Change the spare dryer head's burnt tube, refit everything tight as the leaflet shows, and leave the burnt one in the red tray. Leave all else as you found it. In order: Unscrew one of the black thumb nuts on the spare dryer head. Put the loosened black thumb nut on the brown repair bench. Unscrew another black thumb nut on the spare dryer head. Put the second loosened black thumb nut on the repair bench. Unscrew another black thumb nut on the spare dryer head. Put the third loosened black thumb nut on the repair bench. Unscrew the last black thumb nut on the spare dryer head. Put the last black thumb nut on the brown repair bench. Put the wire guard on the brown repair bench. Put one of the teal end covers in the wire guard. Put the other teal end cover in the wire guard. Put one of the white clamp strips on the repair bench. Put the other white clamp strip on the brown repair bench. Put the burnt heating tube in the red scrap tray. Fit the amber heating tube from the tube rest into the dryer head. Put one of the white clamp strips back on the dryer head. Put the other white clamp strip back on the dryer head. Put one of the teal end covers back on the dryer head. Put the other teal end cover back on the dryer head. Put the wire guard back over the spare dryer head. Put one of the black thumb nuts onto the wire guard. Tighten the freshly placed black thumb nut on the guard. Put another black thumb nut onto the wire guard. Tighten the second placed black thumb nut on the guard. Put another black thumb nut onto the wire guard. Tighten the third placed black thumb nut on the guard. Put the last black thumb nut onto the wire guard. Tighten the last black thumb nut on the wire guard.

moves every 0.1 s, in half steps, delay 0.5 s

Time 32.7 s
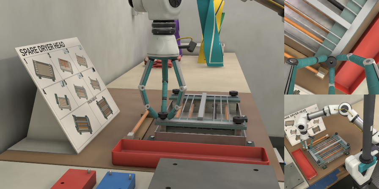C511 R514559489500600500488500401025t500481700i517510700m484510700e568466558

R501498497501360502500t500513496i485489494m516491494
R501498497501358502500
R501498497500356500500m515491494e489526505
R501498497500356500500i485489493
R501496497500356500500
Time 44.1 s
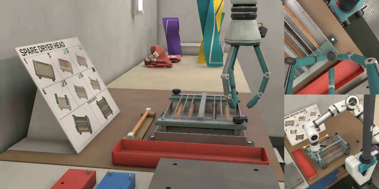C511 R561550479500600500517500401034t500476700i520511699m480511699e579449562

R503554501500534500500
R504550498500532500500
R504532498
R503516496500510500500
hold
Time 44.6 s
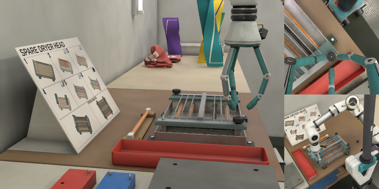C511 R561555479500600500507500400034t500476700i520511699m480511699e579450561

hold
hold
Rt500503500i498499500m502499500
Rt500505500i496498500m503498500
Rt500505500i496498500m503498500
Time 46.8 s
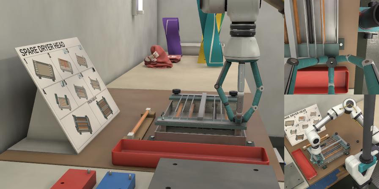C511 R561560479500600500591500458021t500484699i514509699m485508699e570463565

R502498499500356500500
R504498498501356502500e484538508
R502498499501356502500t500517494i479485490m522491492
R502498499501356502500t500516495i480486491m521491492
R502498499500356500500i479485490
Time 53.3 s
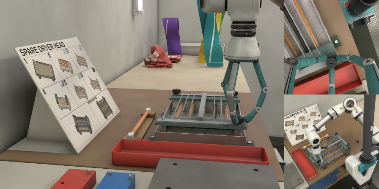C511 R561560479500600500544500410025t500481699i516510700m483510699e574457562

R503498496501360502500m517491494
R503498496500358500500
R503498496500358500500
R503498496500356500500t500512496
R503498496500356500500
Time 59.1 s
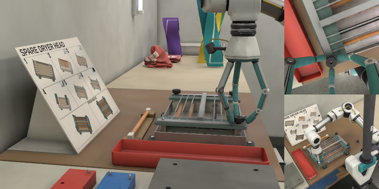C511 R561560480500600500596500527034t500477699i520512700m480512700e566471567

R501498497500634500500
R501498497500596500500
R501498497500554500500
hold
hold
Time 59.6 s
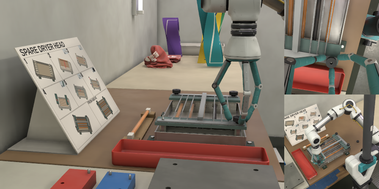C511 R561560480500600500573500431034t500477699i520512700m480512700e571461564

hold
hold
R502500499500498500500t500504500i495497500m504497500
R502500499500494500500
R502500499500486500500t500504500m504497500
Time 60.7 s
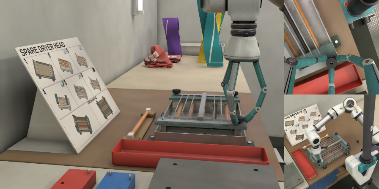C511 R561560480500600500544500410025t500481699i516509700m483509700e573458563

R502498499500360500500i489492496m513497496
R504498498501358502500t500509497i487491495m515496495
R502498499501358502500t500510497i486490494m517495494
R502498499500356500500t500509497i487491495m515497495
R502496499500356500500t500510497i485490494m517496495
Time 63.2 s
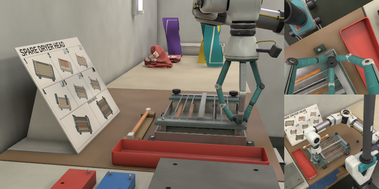C511 R561560480500600500416500446022t500483698i515509699m485509699e560494568

Rt500509497i484489493m516494494
Rt500510497i482488492m518493494
R503498496501504502500t500505499i491494497m509497498
R503498496501510502500t500499500i500500501m500501500
R503498496500532500500t500499500i501501500m499501500
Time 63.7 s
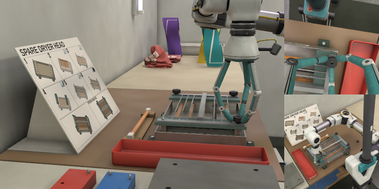C511 R561560480500600500446500416022t500483698i515509699m485509699e559496568

R501498497500564500500t500498500i502501500m499501500
R501498497500596500500t500498500m499501500
R502498499500620500500t500498500i502501500m498501500e504480503
R502498499500634500500
R500498500500640500500i503502500m498501500
R501498497500642500500t500499501
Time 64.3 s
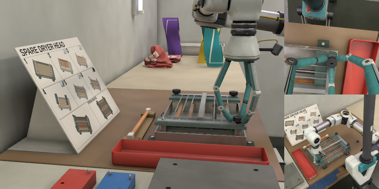C511 R561560479500600500433500425026t500481698i516510700m483510699e559495568

R501500497500642500500t500498501i502501500
R502500499500644500500m499500500e507472505
R502498499500644500500
R502498499500644500500t500499500
R501498497500642500500
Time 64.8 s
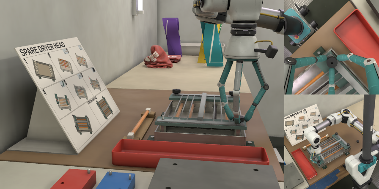C511 R561560479500600500400500509032t500479699i520512700m481511699e560490568

R501498497500642500500
R501498497500642500500
R503498496500644500500
R502500499500644500500
R501500497500644500500e513460500
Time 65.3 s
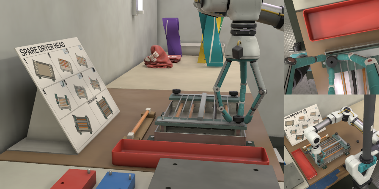C511 R561560480500600500456500590034t500477699i520512700m480511700e562484568

R502498499500642500500
R501498497500642500500
R503498496500642500500
R501498497500644500500
R502498499500644500500
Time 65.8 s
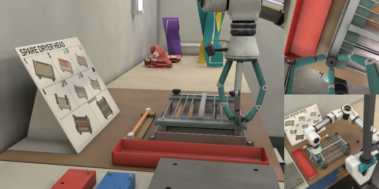C511 R561560480500600500555500584034t500477699i520512700m480511700e564478568

R502498499502644499500e523452488
R503498496500642500500
R501500497500642500500
R501498497500642500500
R502498499500618500500
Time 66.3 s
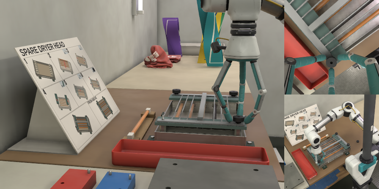C511 R561560480500600500600500497034t500477699i520512700m480511700e567469567

R502498499500576500500
hold
hold
hold
hold
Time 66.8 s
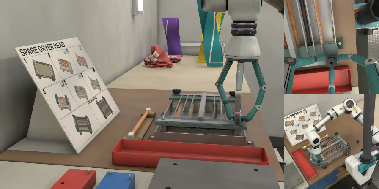C511 R561560480500600500551500414034t500477699i520512700m480511700e573459563

R501498497500498500500t500503500i497498500m503499500
R501500497500494500500t500505500i495497500m505498500
R501500497500486500500t500505500
R501498497500476500500t500505500i495497500m504497500
R502498499500452500500t500502499i496498498m504497498
R502498499500426500500t500507497i490494496m510494496
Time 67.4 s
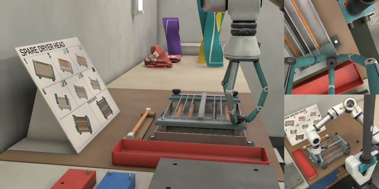C511 R561560480500600500537500407034t500477699i520512700m480511700e574457563

R503498496500396500500t500511495i484489493m517492493
R501498497500376500500t500512496m518492494
R503498496501364502500i485489494
R502498499501360502500
R504498498501358502500i485489494
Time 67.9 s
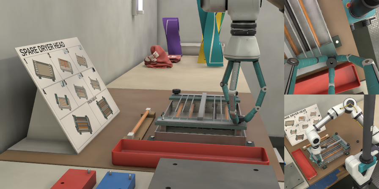C511 R561560480500600500554500416024t500482699i515510700m483509700e572460564

R502496499500358500500m516493494
R501496497500356500500e483542506
R501498497500356500500
R504498498501356502500
R504498498501358502500i486488493
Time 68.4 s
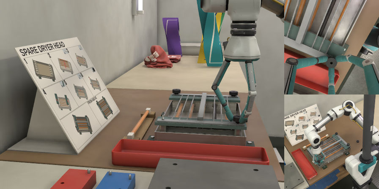C511 R561560480500600500600500490022t500483698i514509699m485508699e567470567

R504498498500358500500
R504496498500356500500
R501496497500356500500
R501498497500356500500e491532500
R503496496500358500500i484490494m514492495
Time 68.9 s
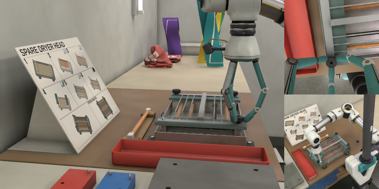C511 R561560480500600500559500580021t500483698i515509699m485508699e564478568

R503498496500358500500
R504498498500356500500
R504498498500356500500
R502496499500356500500m514490495
R504496498500356500500
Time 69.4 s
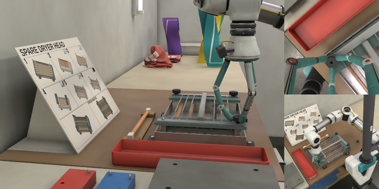C511 R561560480500600500462500592022t500483698i516508699m486509699e561486568

R502498499500356500500e496518502
R504498498500358500500
R504498498500358500500
R504498498500364500500
R502498499500402500500
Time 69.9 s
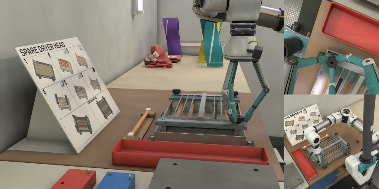C511 R561560479500600500401500515022t500483698i515509699m486509699e560492568

R502498499500446500500
hold
hold
hold
hold
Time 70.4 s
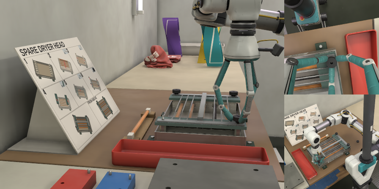C511 R561560479500600500434500425022t500483698i515509699m485509699e559495568

R504498498501506502500t500506498i492494497m508495497
R504498498501518502500t500499500i499500500m500500501
R504498498500548500500i501501500m499500500
R502498499500580500500t500498500i501501500m499500500
R502498499500610500500t500498500i502501500m498500499
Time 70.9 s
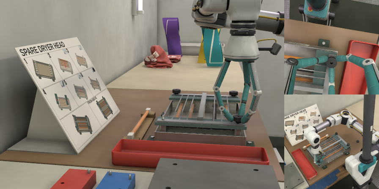C511 R561560479500600500446500416022t500483698i515509699m485509699e559495568

R502498499500628500500t500497500i502501500
R502498499500638500500t500498500i502501500m498501500
R500498500500642500500i502501500m498501500e505478504
R501498497500644500500t500499500i502501500m498501500
R501498497500644500500t500498501
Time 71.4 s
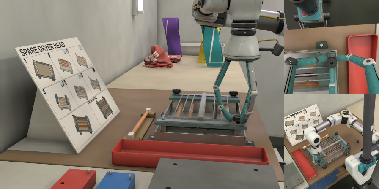C511 R561560479500600500418500443027t500481699i517510699m483510699e559494568

R502498499500642500500
R502498499500642500500
R502498499500642500500e508470503
R501500497500644500500
R503498496500644500500
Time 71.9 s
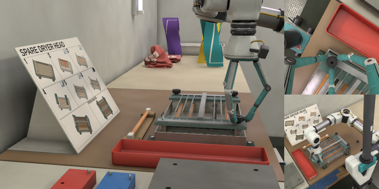C511 R561559480500600500408500539032t500478699i520512699m480511699e560489568

R501500497500644500500
R502498499500642500500
R502498499501642502500
R504498498500642500500e514460497
R501498497500644500500
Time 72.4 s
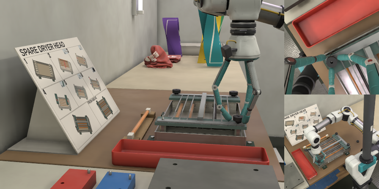C511 R561560479500600500486500599034t500477700i520512699m480512699e562483568

R501498497500644500500
R501498497500644500500
R501498497500642500500
R501500497500642500500
R502500499500642500500
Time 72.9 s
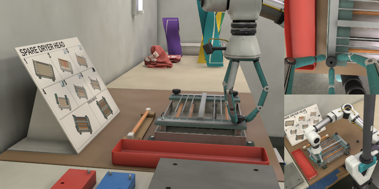C511 R561559480500600500577500564034t500477700i520512699m480512699e565475568

R503498496500644500500
R504498498500644500500e527450486
R502498499500636500500
R501498497500598500500
hold
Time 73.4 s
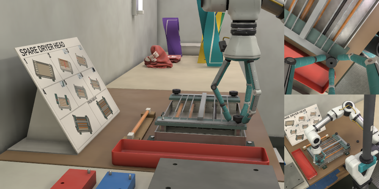C511 R561560479500600500594500467034t500477700i520512699m480512699e568467566

hold
hold
hold
hold
R502498499500498500500t500505500i496498500m503498500
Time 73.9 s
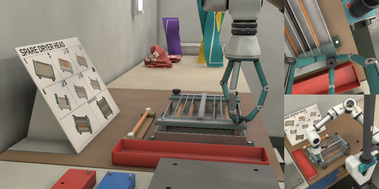C511 R561559480499600500540500408034t500477700i520512699m480512699e573458563

R502500499500494500500
R502500499500488500500t500505500i496498500m503498500
R501500497500476500500t500504500i496497500m503498500
R501498497500452500500m504498500
R501498497500426500500t500502499i498498499m502499499
R501498497500396500500t500508497i492495497m509496497
R503498496500376500500t500513495i486491494m515492494
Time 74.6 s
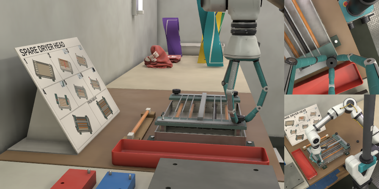C511 R561559480500600500539500408026t500481700i517510699m483510699e573459563

R503498496500364500500t500515495i484490494m517491494
R503498496501360502500
R503498496501358502500i485492494
R503498496500356500500t500513496
R503498496500356500500e484540508
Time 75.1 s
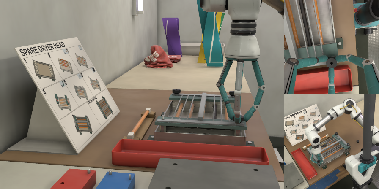C511 R561560480500600500577500436023t500483699i515509699m484509699e569465566

R503498496500356500500
R505498497501358502500
R505498497500358500500
R505498497500356500500
R504498498500356500500
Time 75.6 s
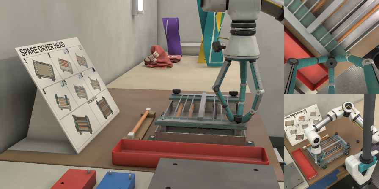C511 R560560480500600500595500531021t500483699i514508699m484508699e565474568

R504498498500356500500
R504498498500356500500
R504498500501356502500e494524501
R504498500501358502500
R504498500501358502500
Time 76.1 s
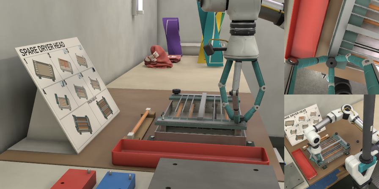C511 R560560479500600499522501597021t500483699i514508699m485509699e562482568

R503498501502358499500
R503498501502356499500i483492494m515490494
R503498501500356500500
R503498501500356500500
R502498499500356500500
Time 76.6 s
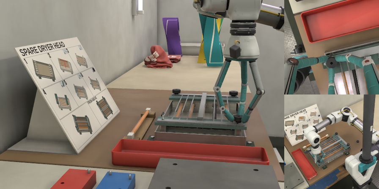C511 R561559479500600500428500569021t500483699i515508699m485509699e561488568

R502494499500358500500
R500492500500364500500
R502492499500402500500
hold
hold
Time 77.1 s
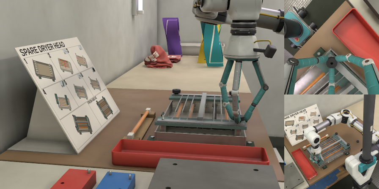C511 R561559479500600500403500474021t500484699i514508699m484509699e560493568

hold
hold
hold
R502482499501506502500
R501466506501516502500
